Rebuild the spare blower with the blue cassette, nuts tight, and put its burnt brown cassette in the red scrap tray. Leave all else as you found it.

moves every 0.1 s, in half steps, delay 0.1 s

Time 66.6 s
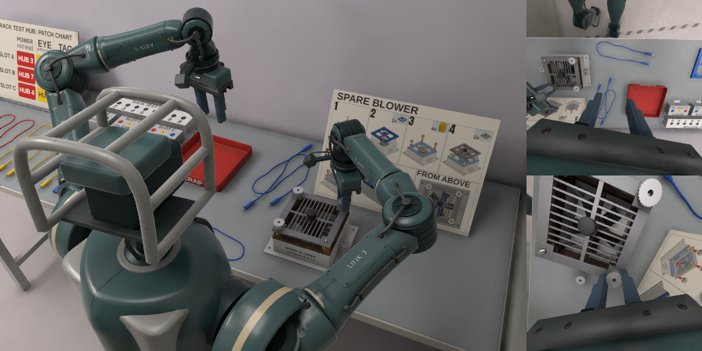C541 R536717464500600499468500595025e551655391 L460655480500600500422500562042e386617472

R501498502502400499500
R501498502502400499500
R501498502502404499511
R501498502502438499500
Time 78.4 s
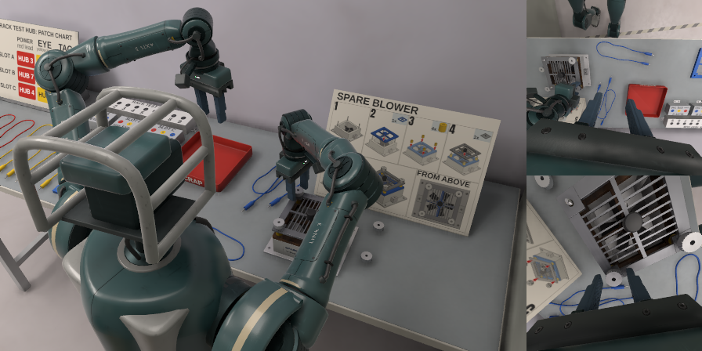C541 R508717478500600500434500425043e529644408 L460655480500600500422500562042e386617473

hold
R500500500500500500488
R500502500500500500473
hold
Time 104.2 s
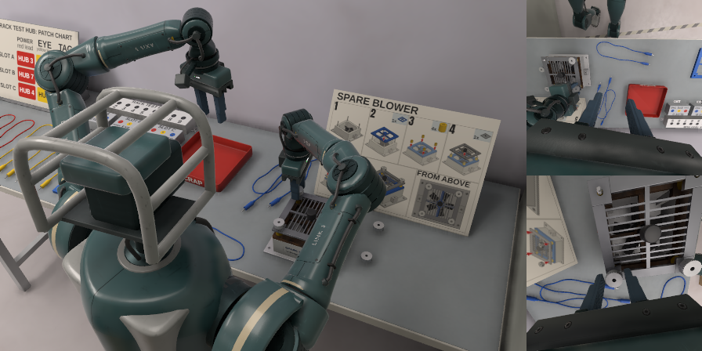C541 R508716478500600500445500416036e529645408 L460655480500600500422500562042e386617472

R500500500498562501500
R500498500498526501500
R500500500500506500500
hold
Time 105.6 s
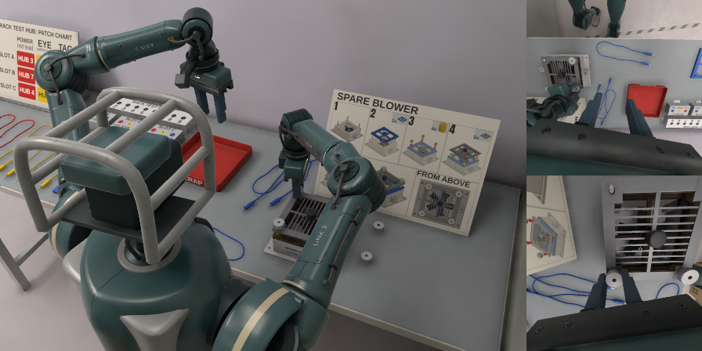C541 R508716478500600500494500400026e531648408 L460655480500600500422500562042e386617472

R500498500502398499500
R500498500503400500500
R500498500503400500500
R500498500502398499500
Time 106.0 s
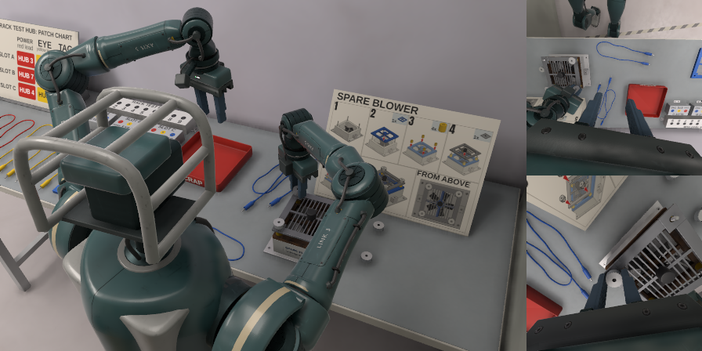C541 R508716478500600500566500425026e532651408 L460655480500600500422500562042e386617472

R500498500502398499500
R500498500501398502500
R500498500500398500500
R500498500502398499500e502502499
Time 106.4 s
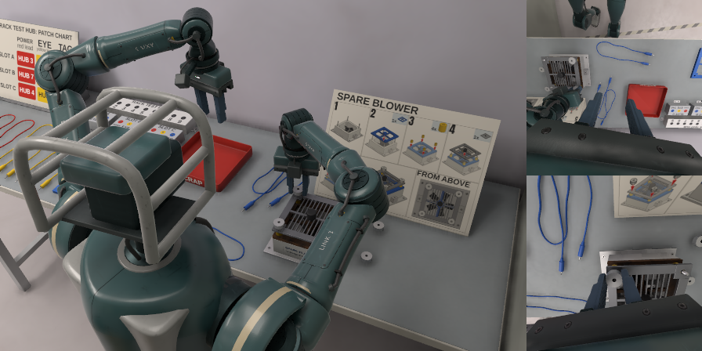C541 R508716478500600499600500493026e533653408 L460655480500600500422500562042e386617472

R500498500503400500500
R500498500502398499500
R500498500502398499500
R500498500500400500500
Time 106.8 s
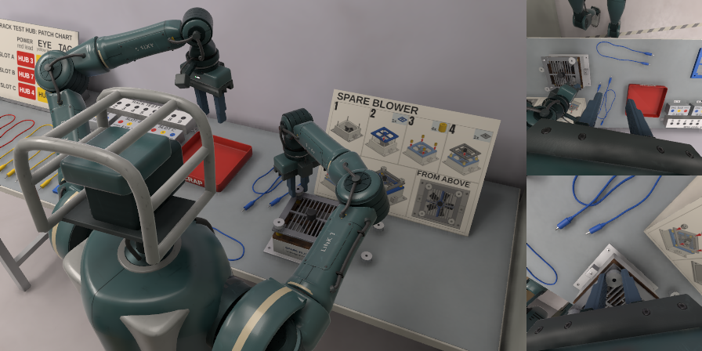C541 R508716478500600500582500557026e533654408 L460655480500600500422500562042e386617472

R500496500502400499500
R500496500502398499500
R500496500502398499500
R500496500502398499500
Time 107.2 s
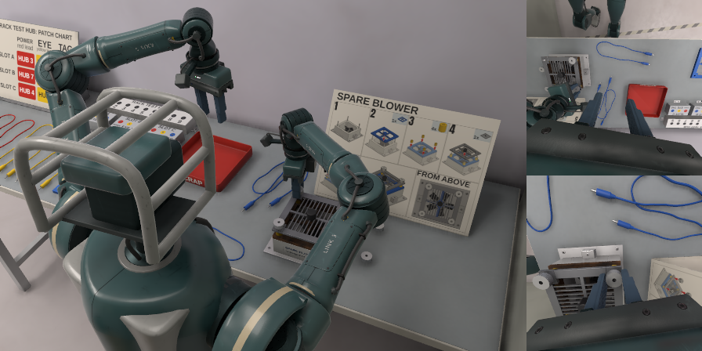C541 R508716478500600500510500600026e534657408 L460655480500600500422500562042e386617472

R500496500502398499500
R500494500502400499500
R500494500502400499500
R500500500500398500500e500498497
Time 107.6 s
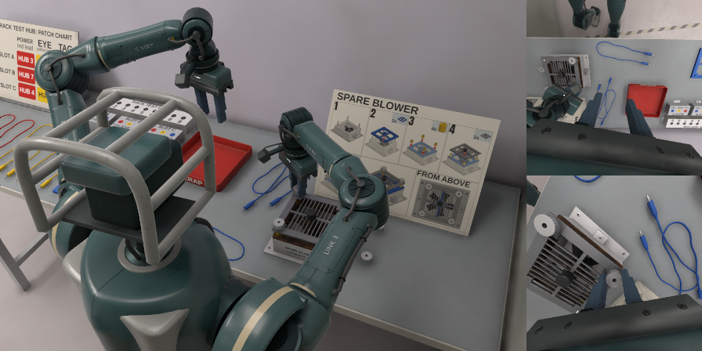C541 R508715478500600500437500578026e534658408 L460655480500600500422500562042e386617472

R500502500500398500500
R500500500502406499500
R500500500502442499500
R500500500500480500500
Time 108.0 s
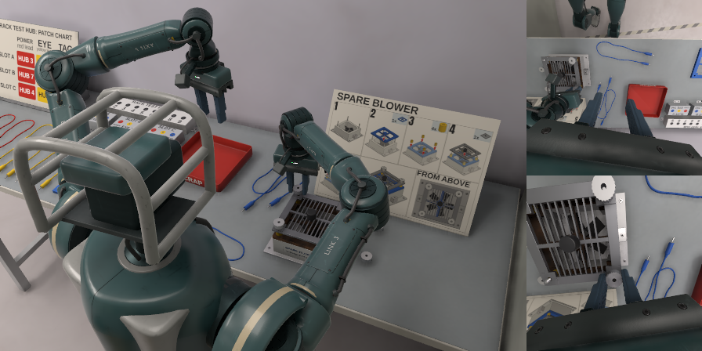C541 R508715478500600501403500526026e535658408 L460655480500600500422500562042e386617472

R500500500
hold
R500496500
R500480500
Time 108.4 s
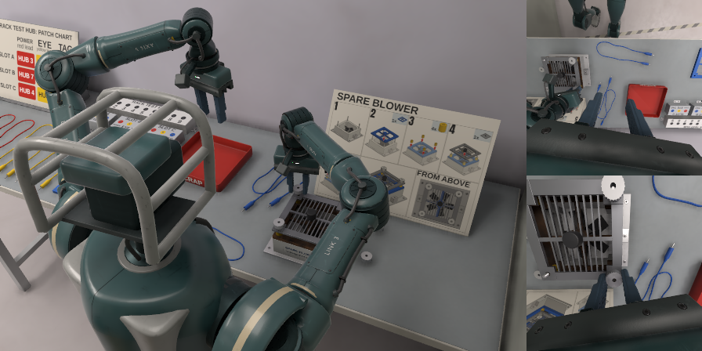C541 R508715478500600500403500524026e535658408 L460655480500600500422500562042e386617472

R503460498500506500500
R521452488500532500500
R538454478498560501500
R551472471498580501500
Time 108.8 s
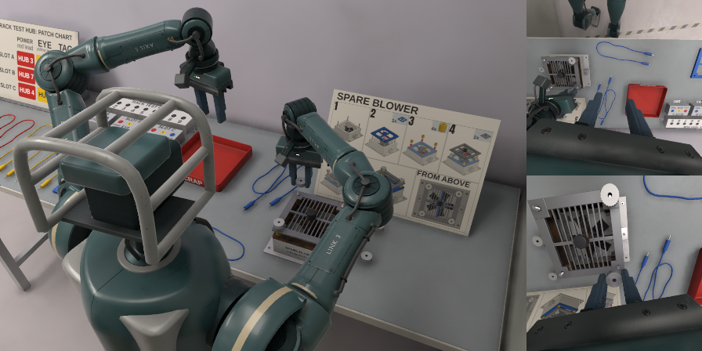C541 R513706475500600500411500547026e537653405 L460655480500600500422500562042e386617472

R555492468498590501500
R557502466498594501500
R559502465500594500500
R559502465500594500500
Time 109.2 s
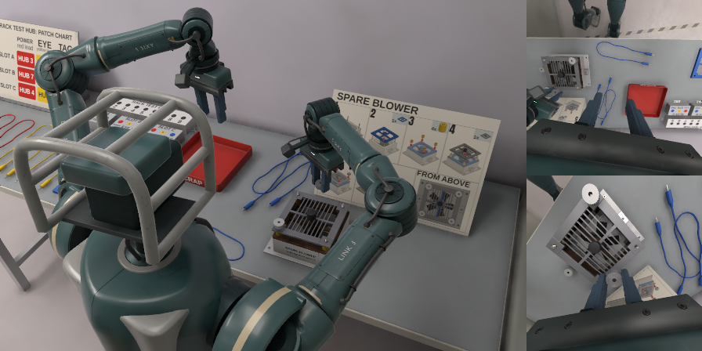C541 R525705468500600500463500593026e546651396 L460655480500600500422500562042e386617472

R559504465498594501500
R557506466498594501500e528488460
R557508466498594501500
R558514468498592501500
